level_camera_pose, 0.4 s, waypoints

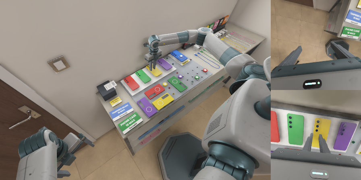R 96 793 773, 0 100 0, 83 0 56, 26. L -282 613 73, 0 100 0, 59 0 81, 128. Base. Camera 866, -5 82 57, 100 6 0
R524698443500600500583500556026 L429653268500600500559500581128 B500500500

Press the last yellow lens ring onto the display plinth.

R548701408500600500583500556026
